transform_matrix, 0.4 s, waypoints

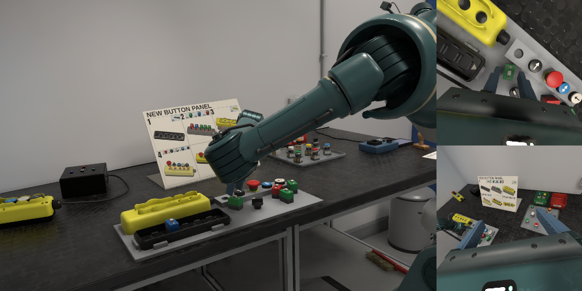R 428 -273 435, 82 35 -44, 39 -92 -1, 110. L 494 219 74, 31 8 -95, 26 -97 0, 37. Base. Camera -307 857 459, 78 -58 -24, -60 -79 -7
right matrix: 0.411 0.390 0.824 0.428 0.167 -0.921 0.352 -0.273 0.896 -0.007 -0.443 0.435; gripper: 0.110
left matrix: 0.916 0.261 0.306 0.494 0.248 -0.965 0.082 0.219 0.316 0.001 -0.949 0.074; gripper: 0.037
base: 0.000 0.000 0.000

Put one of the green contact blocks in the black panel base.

right matrix: 0.411 0.390 0.824 0.428 0.167 -0.921 0.352 -0.274 0.896 -0.007 -0.443 0.435
left matrix: 0.916 0.260 0.306 0.494 0.247 -0.966 0.080 0.218 0.316 0.002 -0.949 0.038
